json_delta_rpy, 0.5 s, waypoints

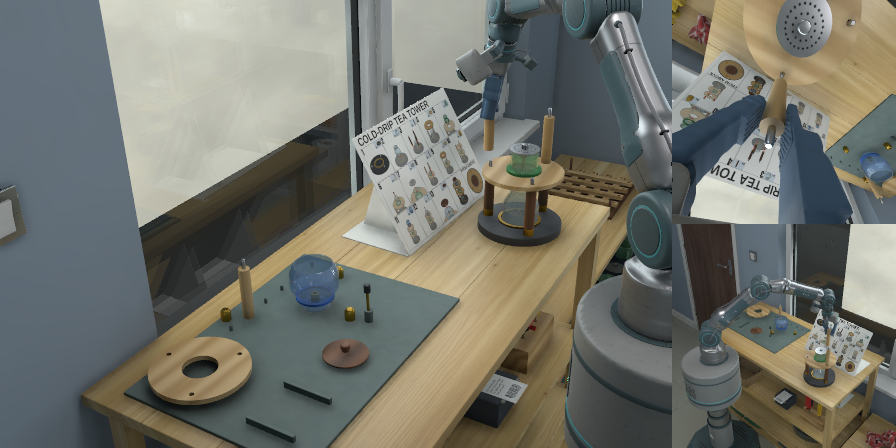R 565 -433 289, 14 3 -99, -26 96 0, 22. Base. Camera -190 1222 946, 52 -72 -46, -82 -57 -4

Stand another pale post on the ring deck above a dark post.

{"arm": {"position": {"x": -6.0, "y": -2.8, "z": -23.2}, "grip": 0.00}}
